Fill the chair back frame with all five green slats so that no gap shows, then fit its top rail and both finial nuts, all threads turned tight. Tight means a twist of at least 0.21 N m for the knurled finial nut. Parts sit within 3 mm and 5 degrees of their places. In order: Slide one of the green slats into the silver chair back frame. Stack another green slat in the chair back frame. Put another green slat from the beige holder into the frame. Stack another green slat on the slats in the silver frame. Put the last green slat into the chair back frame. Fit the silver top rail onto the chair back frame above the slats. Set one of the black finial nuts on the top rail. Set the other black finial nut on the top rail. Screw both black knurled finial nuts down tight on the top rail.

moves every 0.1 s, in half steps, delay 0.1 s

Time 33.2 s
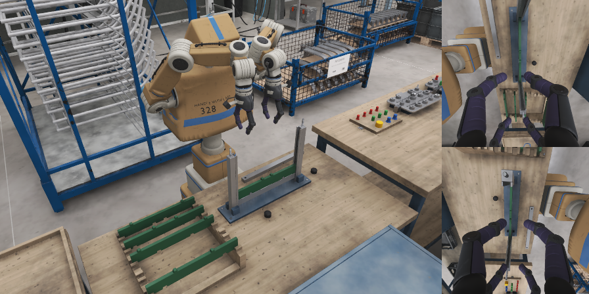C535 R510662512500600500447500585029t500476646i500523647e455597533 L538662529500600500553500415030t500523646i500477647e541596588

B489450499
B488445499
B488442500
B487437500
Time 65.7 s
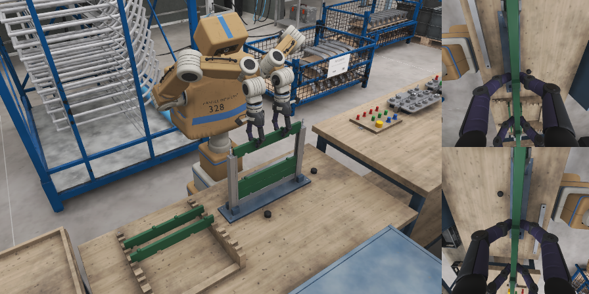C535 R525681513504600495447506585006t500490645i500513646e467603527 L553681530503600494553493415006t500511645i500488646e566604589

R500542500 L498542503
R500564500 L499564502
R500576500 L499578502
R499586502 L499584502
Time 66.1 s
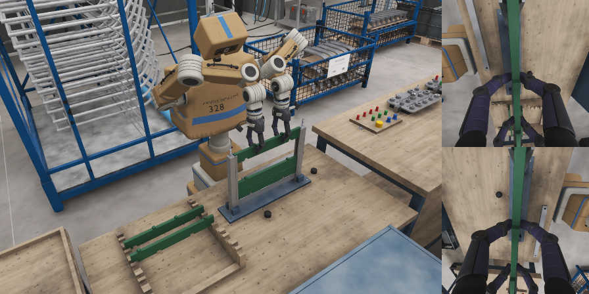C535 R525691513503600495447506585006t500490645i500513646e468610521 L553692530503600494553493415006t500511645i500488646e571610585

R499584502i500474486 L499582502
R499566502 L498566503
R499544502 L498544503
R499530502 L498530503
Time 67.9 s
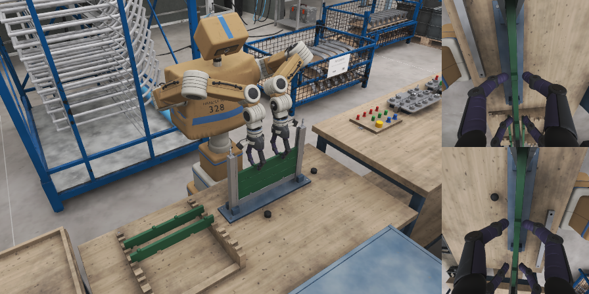C535 R525702512504600494447507585029t500477645i500523646e469612519 L553702530504600493553492415028t500523645i500478646e572612584

R499406502 L499406502
R500406500i500499500 L499406502
R498406503501500503500t500500501 L500406504503500499500
R497408510504500505500 L499408509506500501500
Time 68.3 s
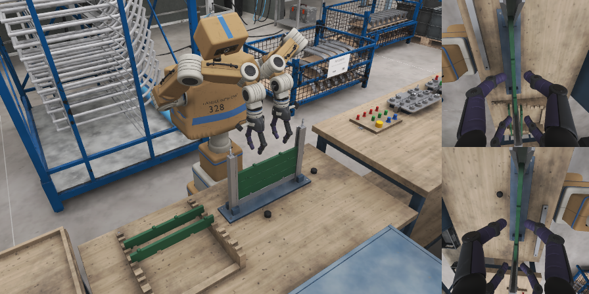C535 R525682512504600494447507585030t500476645i500523647e467603527 L552681530503600493553493415030t500523646i500477646e566603589

R495406516507500504500 L498406515509500505500
R495416520509500505500 L497416521510500506500e438470518
R495448516 L497448517e455480513
R498480508 L499480509
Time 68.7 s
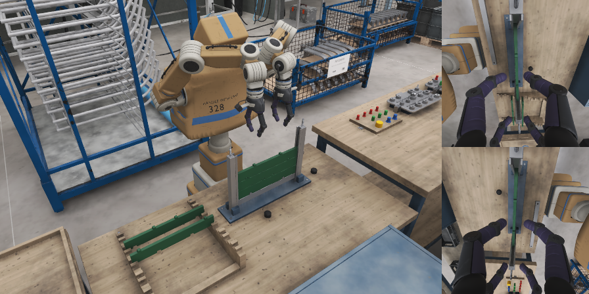C535 R524663515501600499447501585030t500476646i500523646e470597539 L552663533500600499553499415030t500523646i500477646e555597593

hold
hold
hold
hold
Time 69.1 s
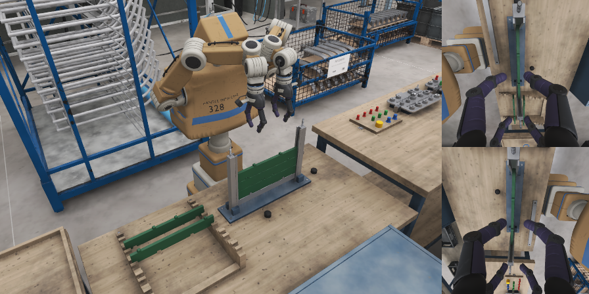C535 R524663516500600500447500585030t500476646i500523646e471597540 L552663533500600500553500415030t500523646i500477646e554597593

R497498505 L500498504
L500498504
hold
hold
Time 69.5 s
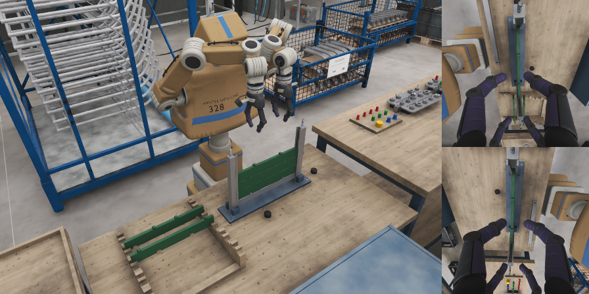C535 R524662516500600499447501585030t500476646i500523646e470597540 L552662533500600500553500415030t500523646i500477646e554597593

hold
B500496500
B500488500
B500479500
L491498499 B500471500
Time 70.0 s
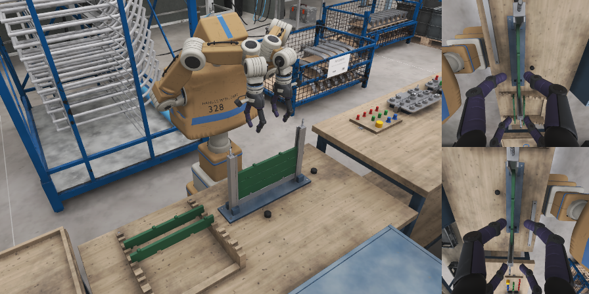C535 R522662515500600499447501585030t500476646i500523646e466597537 L550663532500600500553500415030t500523646i500477646e550597591

B500462500
B500455500
B500449500
B500443499
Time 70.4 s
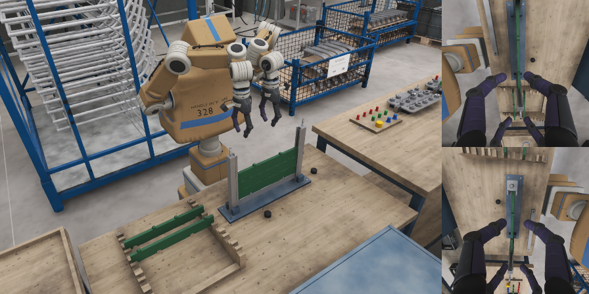C535 R507662505500600499447501585030t500476646i500523646e450597527 L535663523500600500553500415030t500523646i500477646e534597581

B500437499
B500434500
B500431500
B500430499
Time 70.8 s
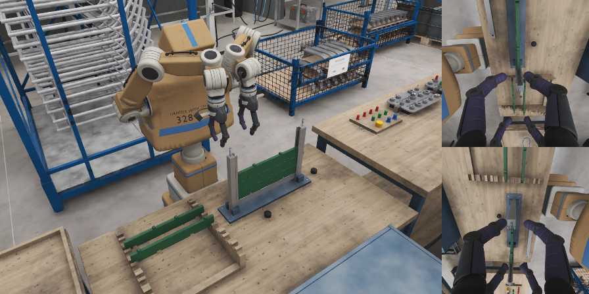C535 R483662491500600499447501585030t500476646i500523646e426597512 L511663508500600500553500415030t500523646i500477646e510597566

B500430499
B500430500
B500431500
B500435500
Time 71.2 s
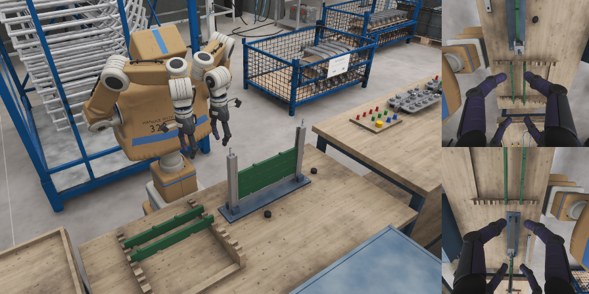C535 R457663474500600499447501585030t500476646i500523646e401597496 L485663492500600500553500415030t500523646i500477646e485597550

B500439499
B500443499
B500450500
B500458500
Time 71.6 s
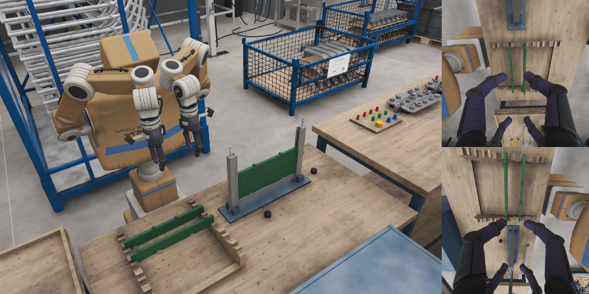C535 R435663460500600500447501585030t500476646i500523646e380597484 L463662478500600500552500415030t500523646i500477646e464597537

B500465500
B500473500
B500482500
B500491500
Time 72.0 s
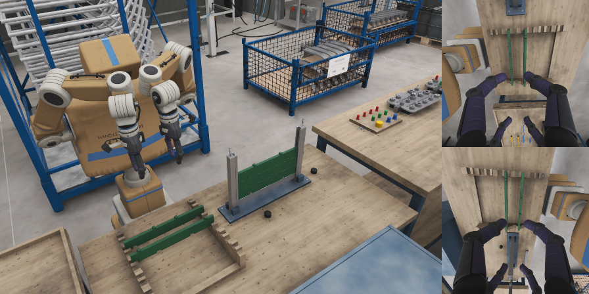C535 R423663453500600500447501585030t500476646i500523646e370597477 L451662471500600500552500415030t500523646i500477646e454597530

hold
hold
hold
hold
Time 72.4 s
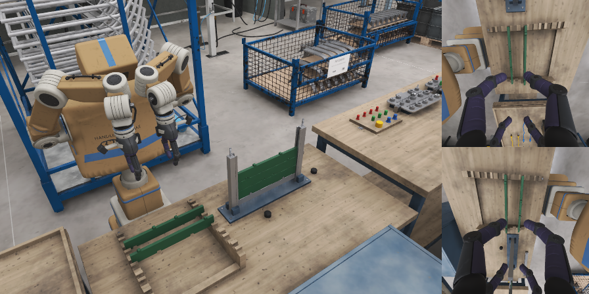C535 R423663453500600499447501585030t500476646i500523646e369597477 L451662470500600500552500415030t500523646i500477646e453597530

hold
hold
hold
R503540495 L505540496
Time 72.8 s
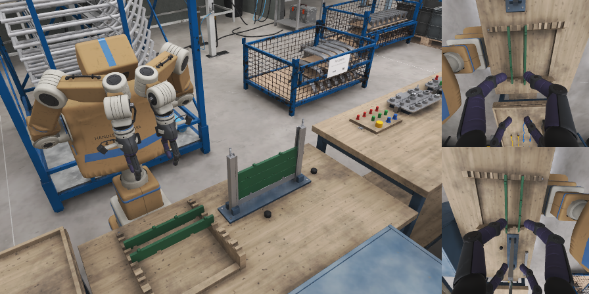C535 R422663453500600499447501585030t500476646i500523646e369597477 L450662470500600500552500415030t500523646i500477646e453597530

R509584489 L509584489
R512604484 L512602484
R512600484 L512598484
R510596487 L510598487
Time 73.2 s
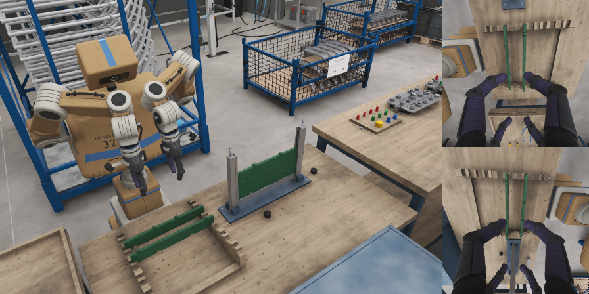C535 R425683449500600500448500585029t500476646i500523646e370606465 L453682467500600500553500415030t500523646i500477646e463605523

R511598490e517552464 L510600487
R510598487e520554470 L510598487
R511596486 L513596487
R511600486 L513600487
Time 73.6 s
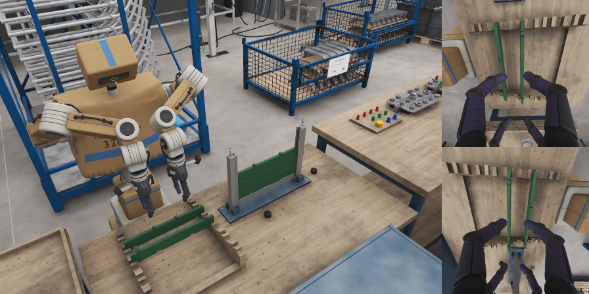C535 R428705446500600500447500585029t500476646i500523646e375618458 L456705464500600501553500415030t500523646i500477646e469618516

R511598486 L511598486
R510600487 L511598486
R508590486 L510590487
R505556491e514556492 L507556492
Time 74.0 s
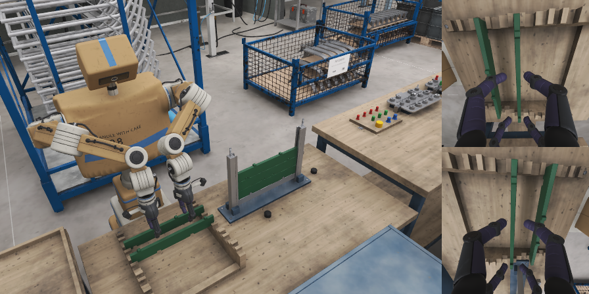C535 R430726443499600500448500585029t500476646i500523646e380633455 L458726460500600501553501415030t500523646i500477646e469632510

R501516498e505526496
L498498503
R496496502500500500500
hold
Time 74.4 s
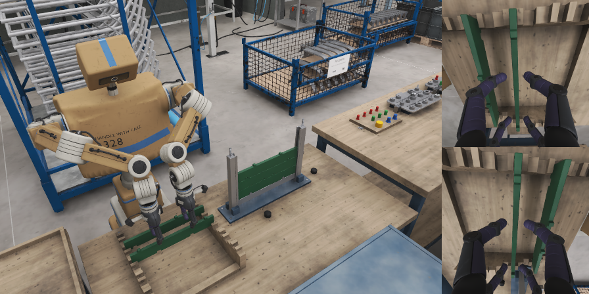C535 R431729442500600500447500585029t500476646i500523646e380636454 L459729460500600500552500415030t500523646i500477646e470634510

hold
hold
R498496503
L499496502
R497494501 L498496499
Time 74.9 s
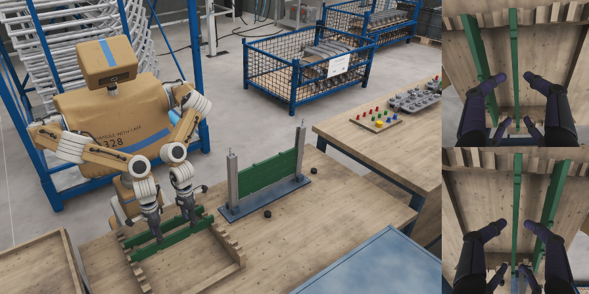C535 R431729442500600500447500585029t500476646i500523646e380636455 L459729459500600500552500415030t500523646i500477646e470634510

hold
hold
R499498502 L500496504
hold
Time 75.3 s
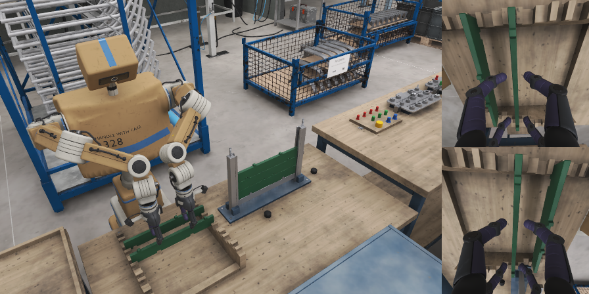C535 R431728442500600500447500585029t500476646i500523646e380636455 L458728459500600500552500415030t500523646i500477646e469634510

R498510503t500506500i500495500 L499508502t500494500i500504501e499520495
R498530503 L499530502e499544490
R498546503t500506500i500495500 L500546504t500494499i500504500
R499550502t500506500i500495500e509550496 L500552504t500494500i500506500
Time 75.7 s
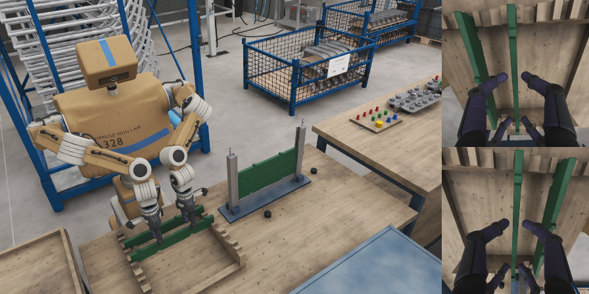C535 R431734442500600500447500585019t500482646i500518646e381640454 L459734459500600500553500415020t500517646i500480647e470640509

R496538502t500506500i500495500 L498538503t500495500i500506500
R496518502t500506500i500495500 L498516503t500495500i500505500
Rt500506500i500495500 Lt500495500i500506500
Rt500502499i500499499 Lt500499500i500506500
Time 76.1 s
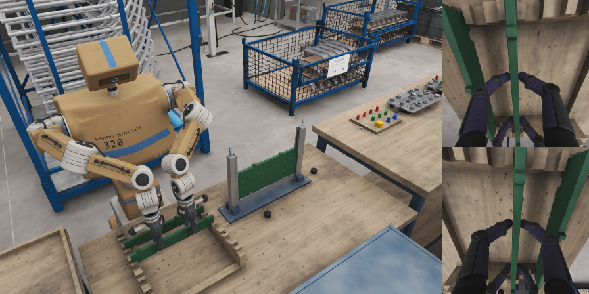C535 R431740442500600500447500585009t500489647i500514647e382645454 L459740459500600500552500415009t500512647i500486647e470644508

Rt500507496i500490495 Lt500496498i500506498
Rt500513493i500480491 Lt500490495i500515493
Rt500517491i500475488 Lt500483492i500522488
Lt500482491i500524487
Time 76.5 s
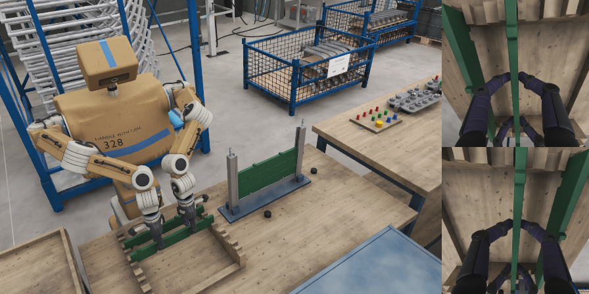C535 R431740442500600500447500585006t500490646i500513646e382645454 L459740459500600500552500415007t500511646i500488647e470644508

R498478503 L498480503t500482491i500525487e500500500
R496446502 L498448503e502478504
R493418508 L495418509e502456508
R486402515 L489402514
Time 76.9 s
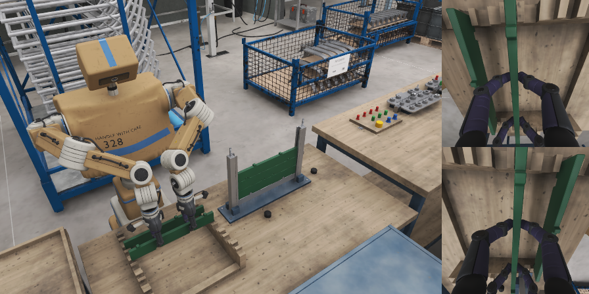C535 R430730442500600500447500585006t500490645i500513646e380638453 L458730460500600500552499415006t500510646i500488647e471638509

R485394517 L487394518
R484388519 L486388520
R484390519 L486388520e484428523
R484390519 L486390520e477430523
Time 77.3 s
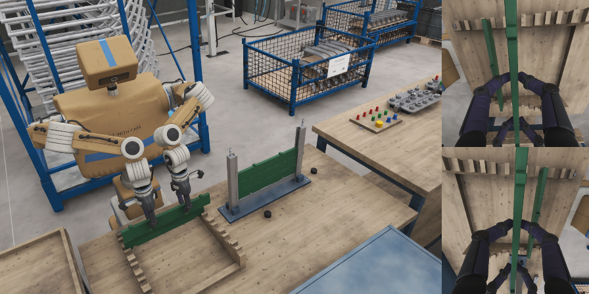C535 R428708446500600499447501585006t500490645i500513646e374623455 L456708463500600499552499415006t500510646i500488646e472623515

R484390519e483432532 L484390519e469428528
R484392519e484432542 L485392521e463432531
R484392519e485434552 L486392520e457440530
R484392519e489440557 L486390520e448444532
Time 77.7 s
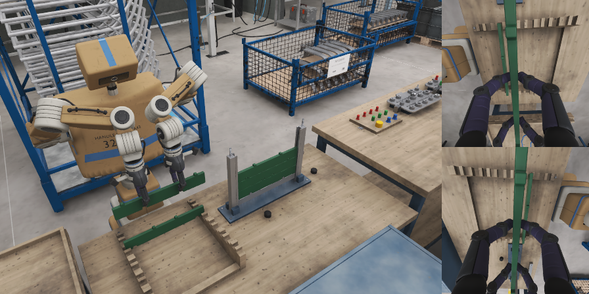C535 R424684449500600499447501585006t500490645i500513646e369607463 L452684466500600499552499415006t500510646i500488646e465608522

R484392519 L486392520e438446533
R484390519 L486390520e429454532
R488416516e500466558 L489414514
R493460508e500486531 L495460509
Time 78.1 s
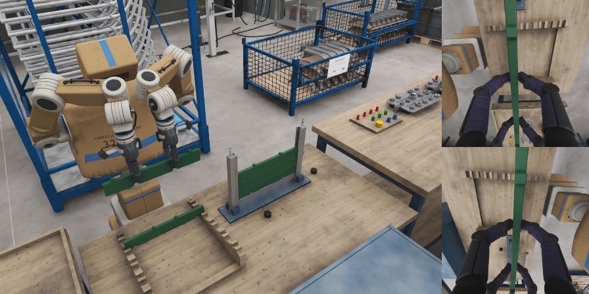C535 R422663453501600500448501585006t500490645i500513646e367597476 L450663470500600499553499415006t500510646i500488647e453597529

hold
hold
L499498502
hold
